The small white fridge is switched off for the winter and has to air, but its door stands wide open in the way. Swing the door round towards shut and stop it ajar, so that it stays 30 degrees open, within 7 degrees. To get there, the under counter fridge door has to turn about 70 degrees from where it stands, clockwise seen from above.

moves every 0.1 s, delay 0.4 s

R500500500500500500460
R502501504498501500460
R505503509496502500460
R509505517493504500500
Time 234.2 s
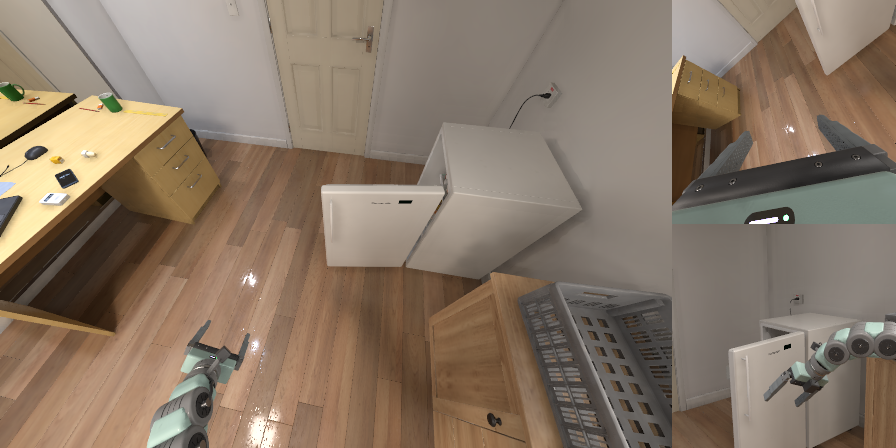C556 R416692282486572568588540476110e450650182

R513508521490505500460
R518509523488507499460
R523510523486507499460e478493544
R525509521485507499460e481492548
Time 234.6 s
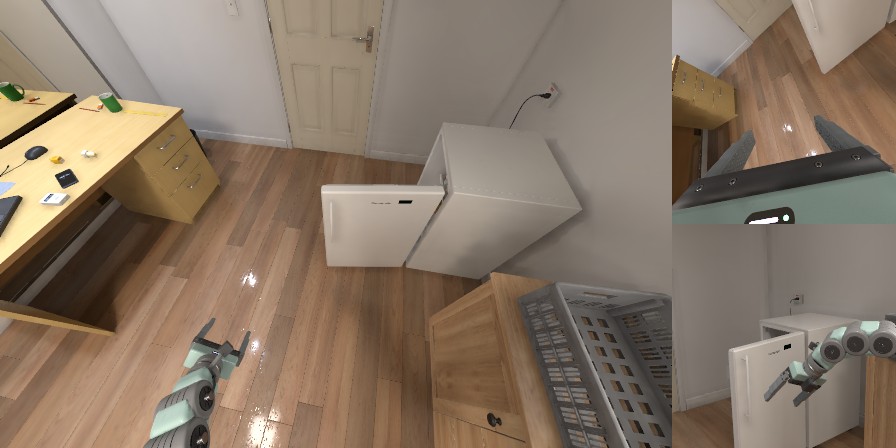C556 R417694284487575565588539473097e448649185

R527507518485507499460e486494550
R527506514486507499460e489491546
R527505510487507499460e490486540
R522503507489505500462e493486532
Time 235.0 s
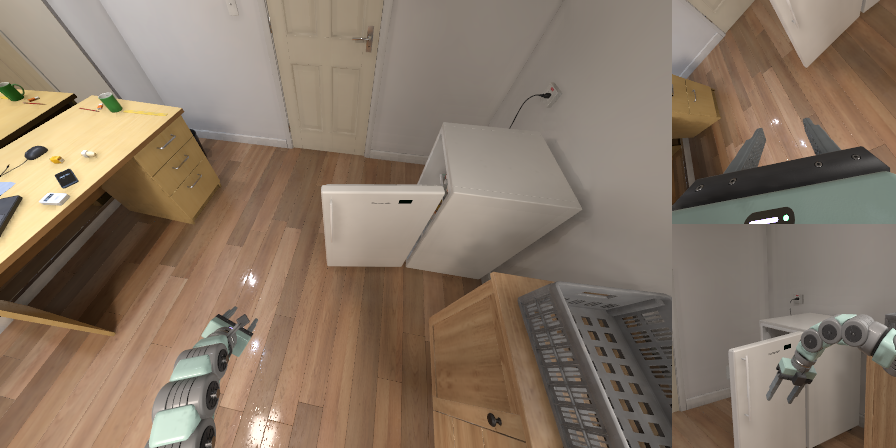C556 R425697293493584554585533459065e440647200

R517501505493504500500
R511501502495502500500
hold
hold
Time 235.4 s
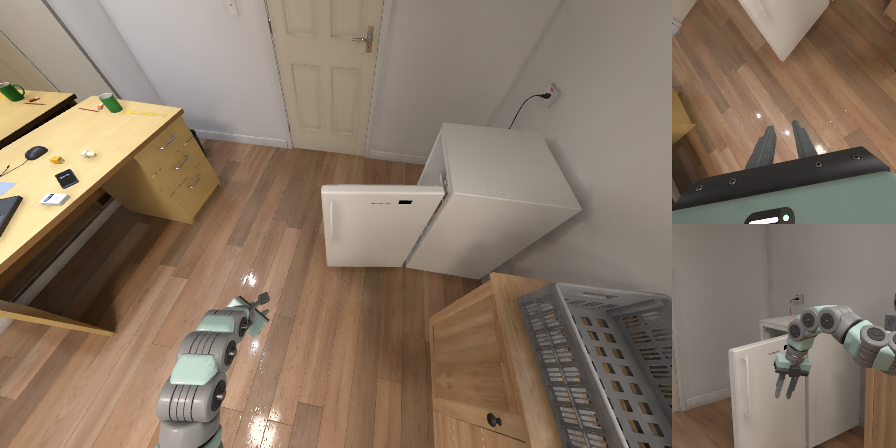C556 R437700300499594534580521444025e435644219

hold
hold
B502499499
B509497497
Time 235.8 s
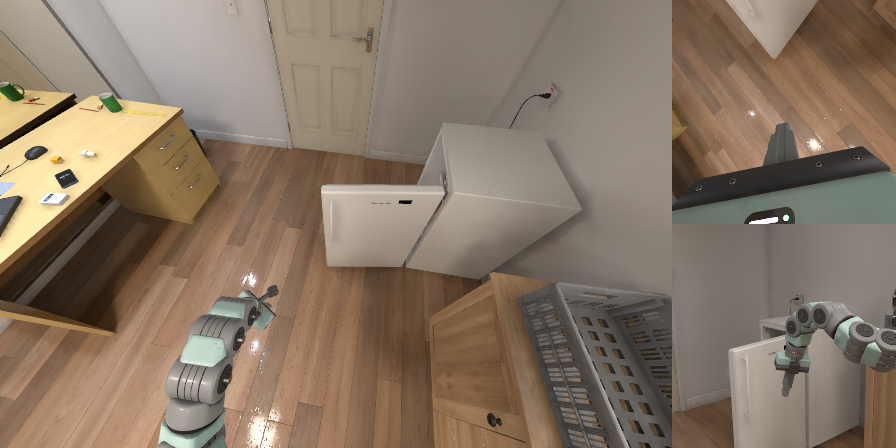C556 R441700301500596529578518441000e434642226

B518495494
B527492491
B535490489
B543488487
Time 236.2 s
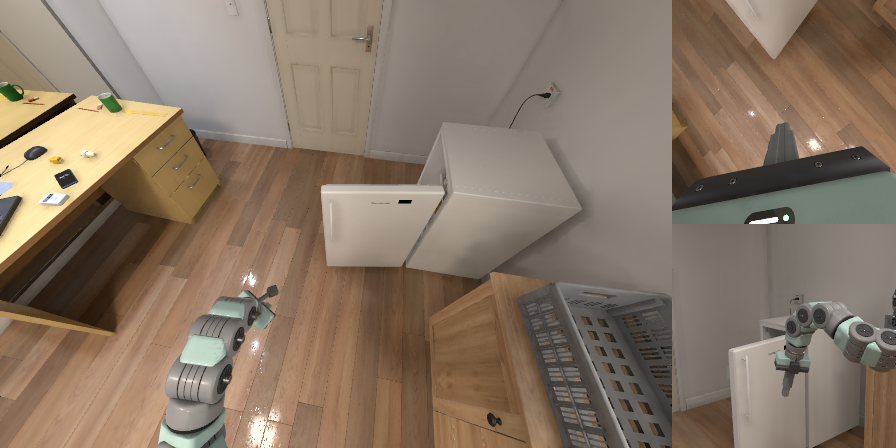C556 R441700300500596529578518441000e434642226

B549485484
B554483482
B558482481
B562481480
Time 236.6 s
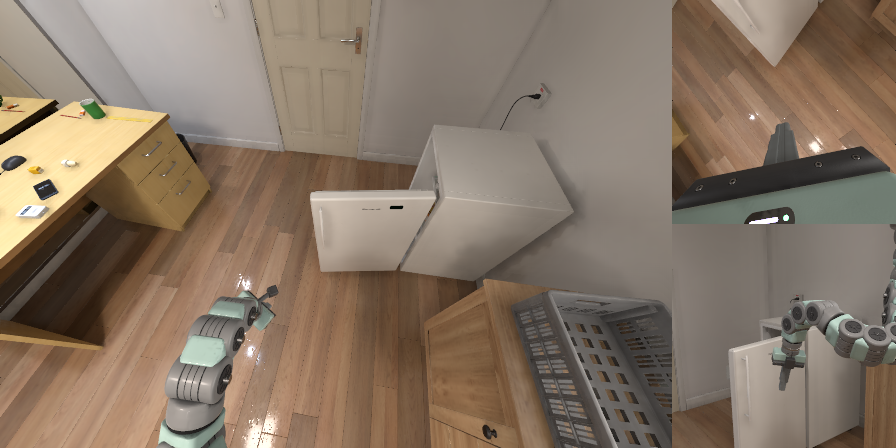C556 R441700300500596529578518441000e433642224

B564481479
B564480479
B563480479
B561481480
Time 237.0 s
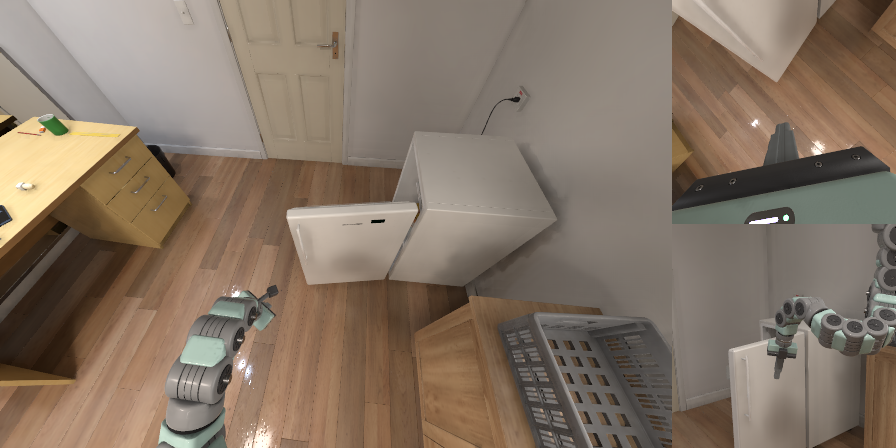C556 R441700301500596529578518441000e432642222

B558482481
B554484482
B549485484
B543487486
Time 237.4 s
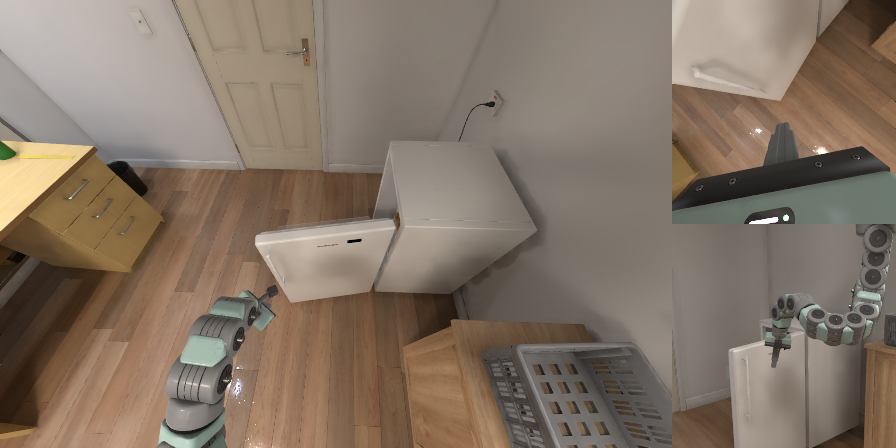C556 R441700301500596529578518441000e434642226

B536489488
B527492491
B519495494
B510497496
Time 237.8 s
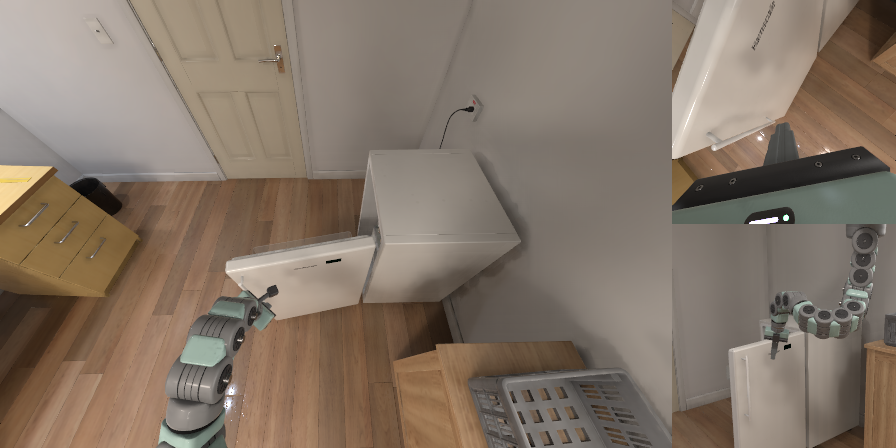C556 R441700301500596529579518441000e433642224

hold
hold
hold
hold
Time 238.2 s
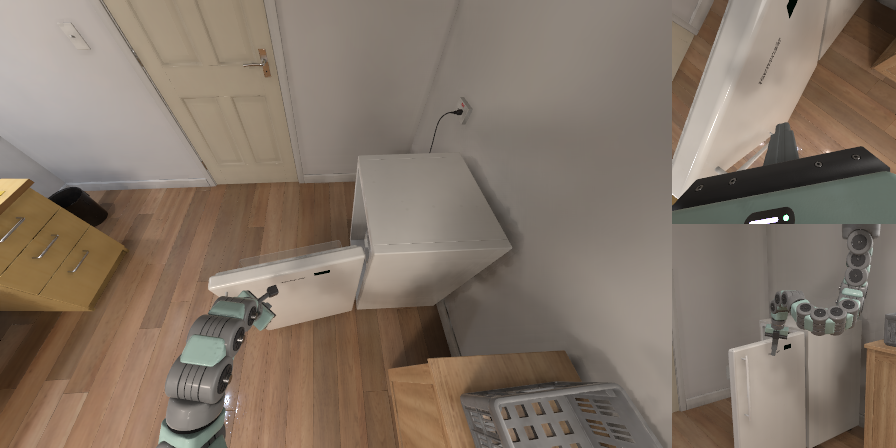C556 R441700301500596529579518441000e434642226

R498500507
R495501515501500500500
R493500524501500501500
R492501526501500501500
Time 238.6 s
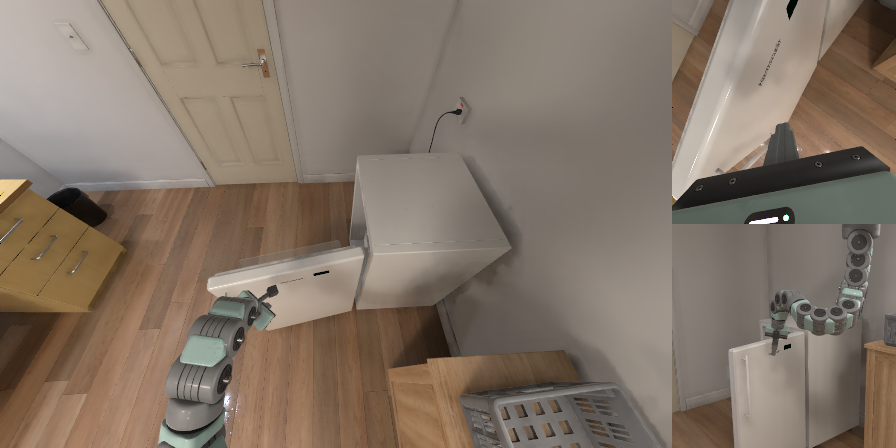C556 R441700301500596529578518441000e434642226

R493500527502500501500
R495499524
R496499521
R497499521502500502500
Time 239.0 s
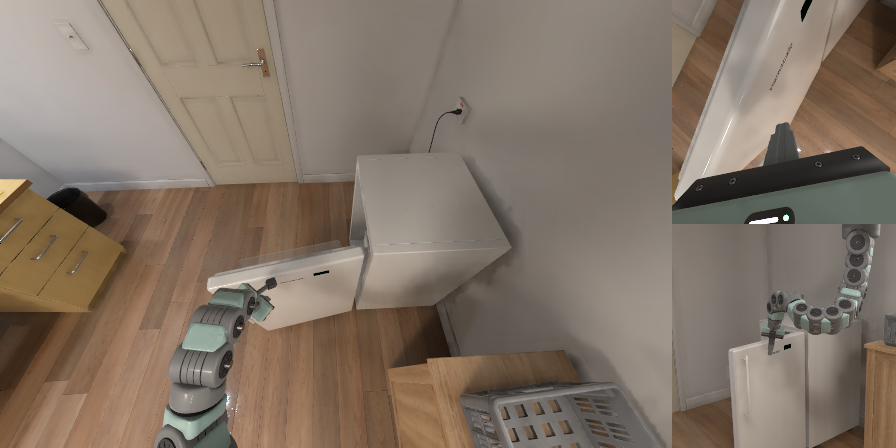C556 R439701308500596530578519441000e434642231

R497500523
R498500529502499501500e504497523
R500499537502499502500
R501499542502500502500
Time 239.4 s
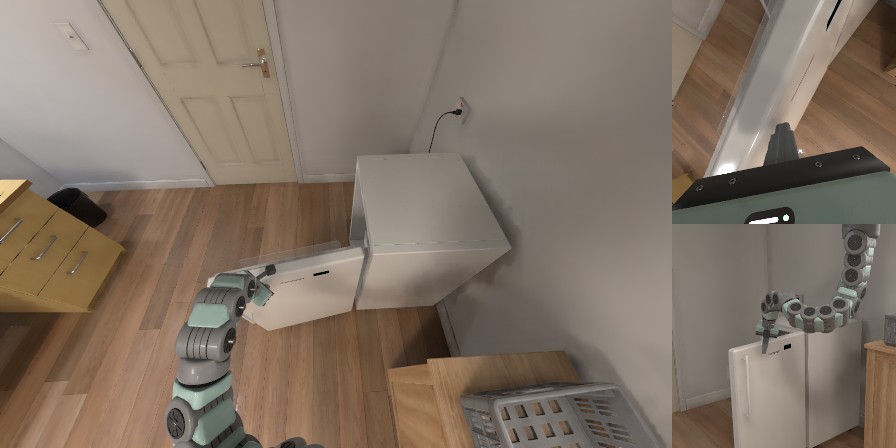C556 R437701318499595531578520441000e434642241

R505498546503500502500
R507498548503500502500
R511498548503500502500
R512498547503500502500
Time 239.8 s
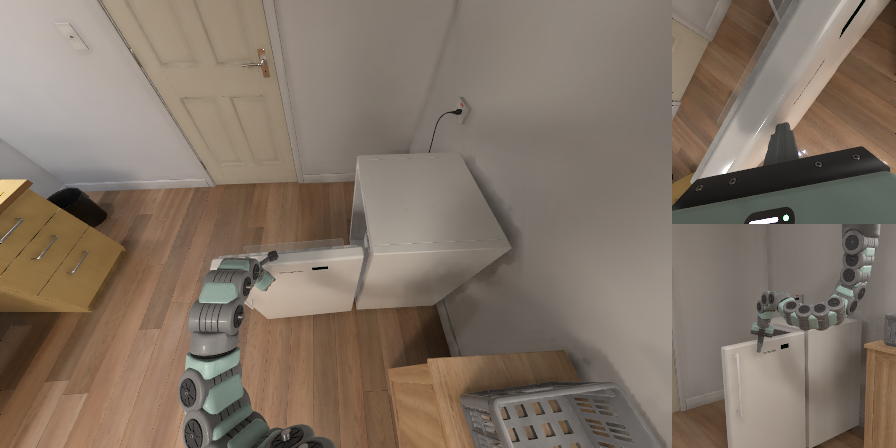C556 R436702331497595532578522442000e436641251

R515498546503500501500
R518498546504500501500
R522497545504500500500
R525498544504501498500
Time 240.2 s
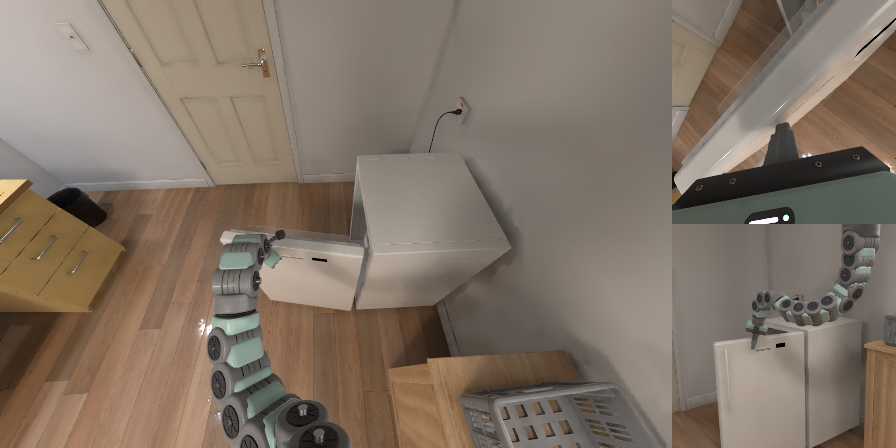C556 R438701350495594535578525443000e444641268

R527498542504501497500
R530498540503501497500
R533498537503501497500
R534498535502501497500
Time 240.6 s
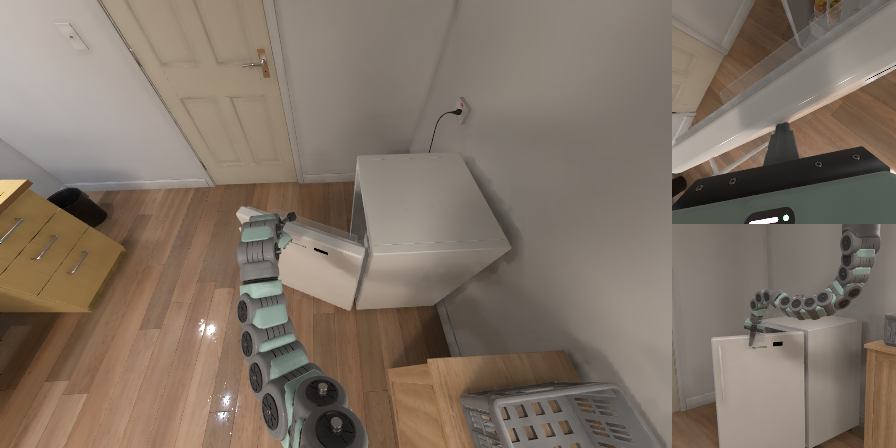C556 R445701369496593537578526444000e456639285

R534499530502501497500
R532498527502501497500
R529498521501500498500
R526498517501500498500
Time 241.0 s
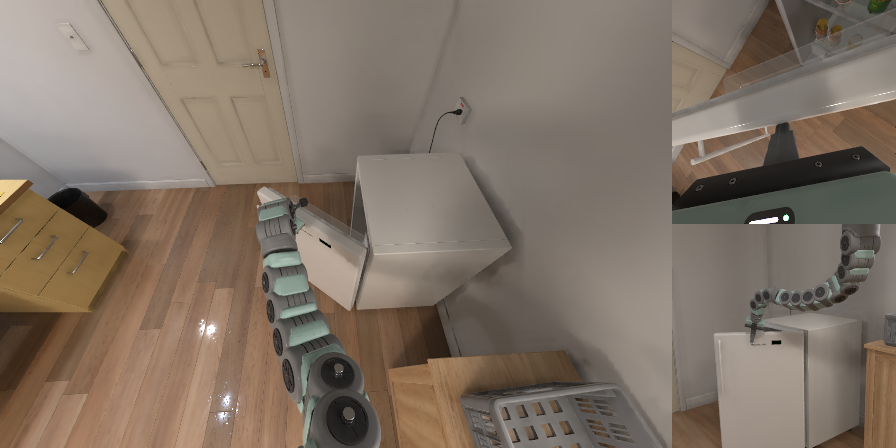C556 R457701385501591540579524443000e468634300

R522498513
R518499509501501498500
R513499507
R508499505500500499500
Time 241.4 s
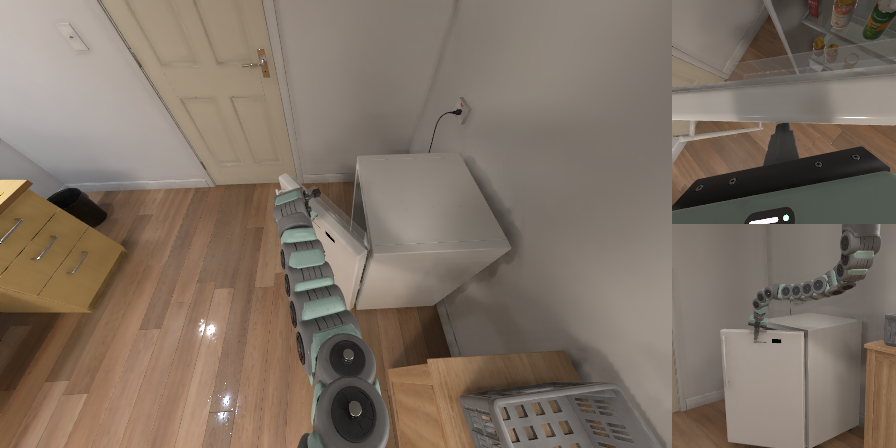C556 R470701395505591541579521443000e479626311

R504498503
R502499501
hold
hold
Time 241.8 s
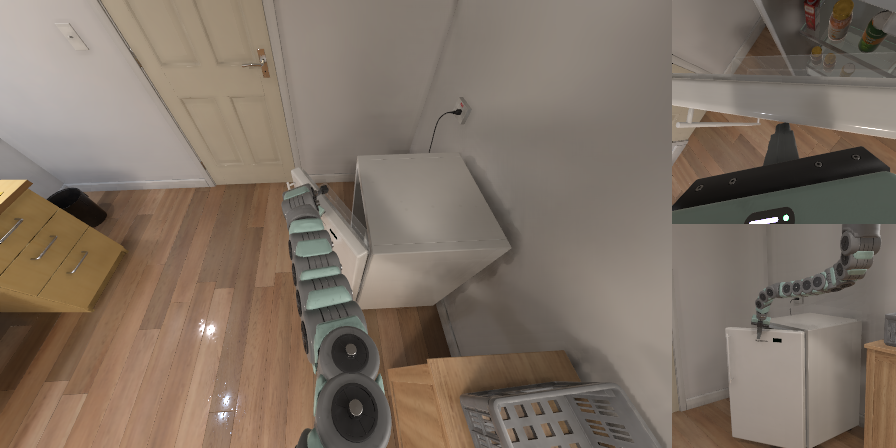C556 R477701399507590542579520442000e483622315

hold
hold
R500502499
hold
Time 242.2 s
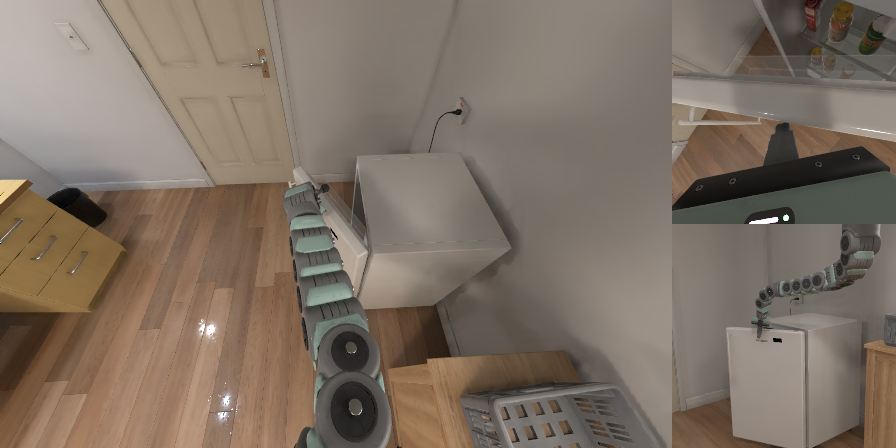C556 R477701400508590542579520443000e484620316

hold
R500500500
hold
R499500498500500500540
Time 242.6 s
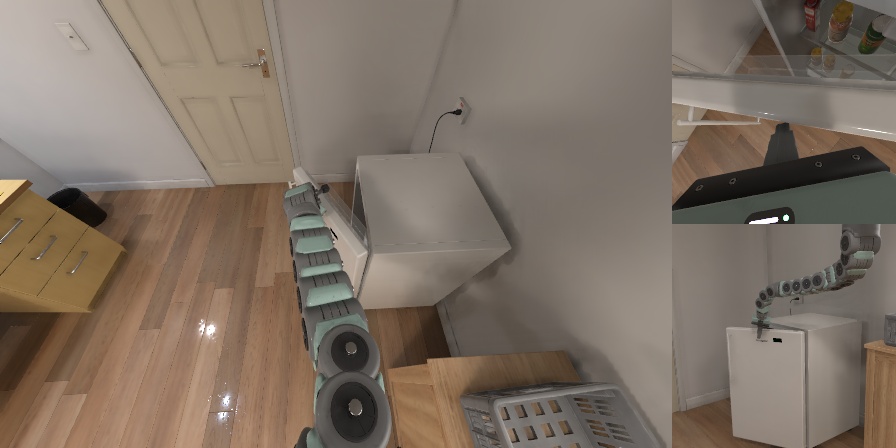C556 R477701400508590542579520442000e484620316

R494498491500500500540
R488497482499500500540
R482492474499499501540
R479489468499500501540
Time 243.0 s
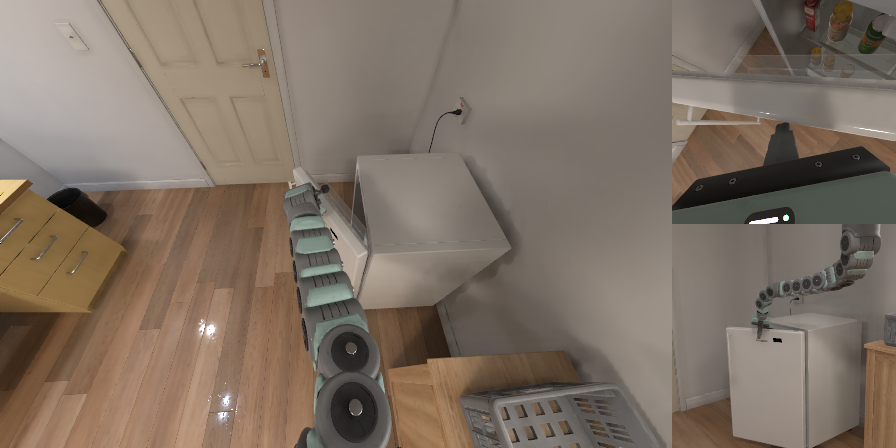C556 R477701399508591542579520442000e484621316

R478485462499500501540
R476482459498500501540
R478480460498500501540
R481480463498500500540
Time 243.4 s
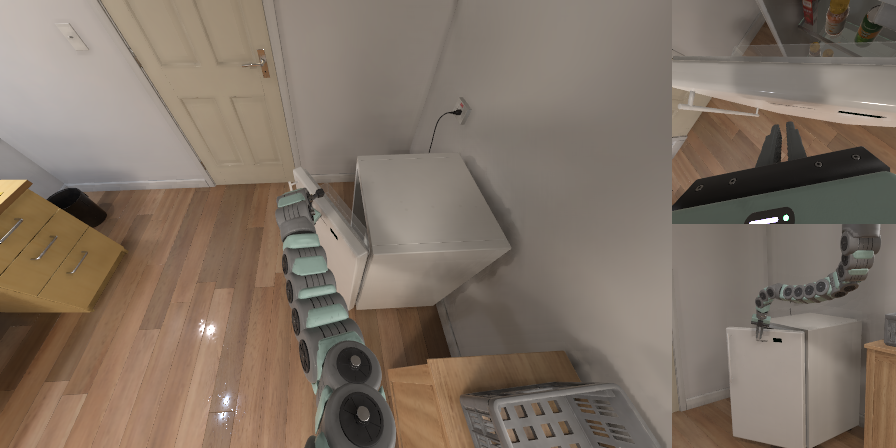C556 R472699390507591541580520443016e480627308

R486483470498501499540
R490488479498501499540
R494492490498500499540
R497496497499500499536
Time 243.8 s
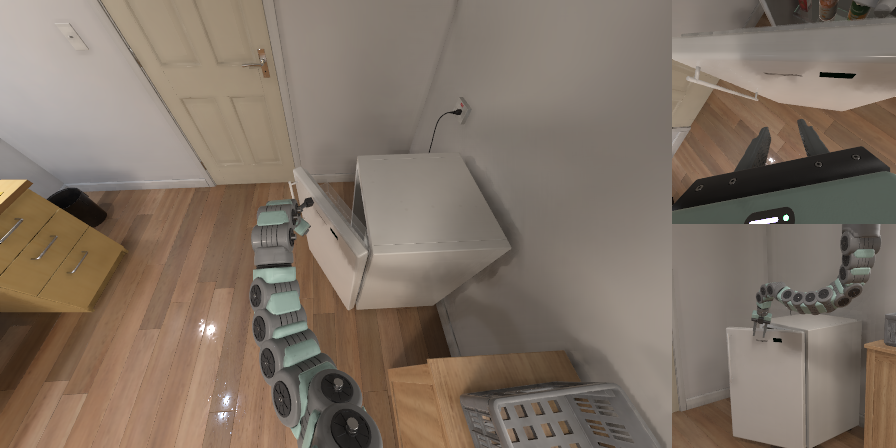C556 R462691373504592539579521443052e464632291

hold
R500499500
hold
hold
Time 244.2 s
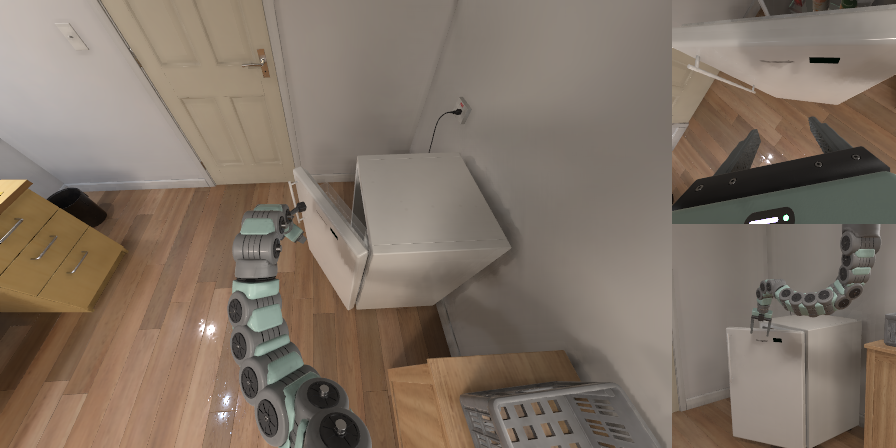C556 R459687365504593537579520442083e455630284

hold
R500499501
hold
hold
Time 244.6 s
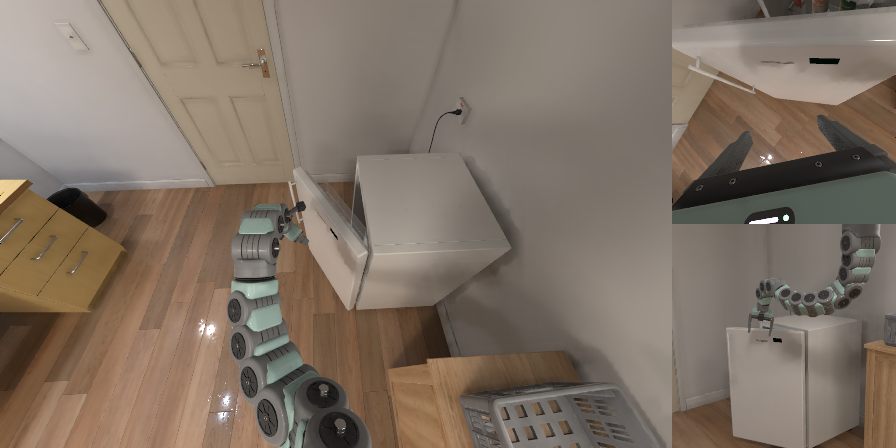C556 R459686365505593537579519442110e454630284

R500500500
hold
hold
hold
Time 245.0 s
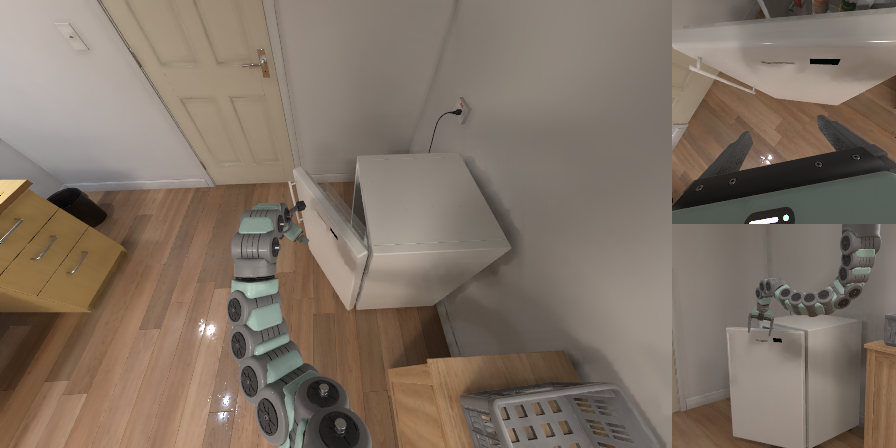C556 R459686365505593537579519442110e455630284

hold
hold
hold
hold
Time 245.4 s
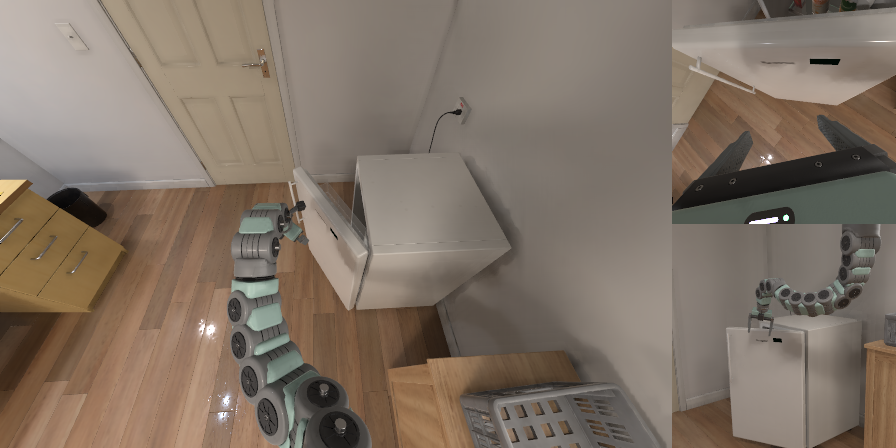C556 R459686365505593537579519442110e455630284

hold
hold
hold
hold
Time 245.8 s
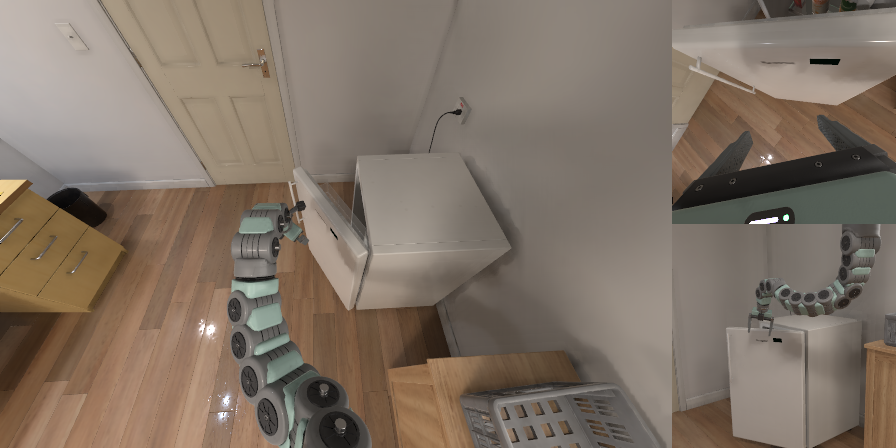C556 R459686365505593537579519442110e455630284

hold
hold
hold
hold
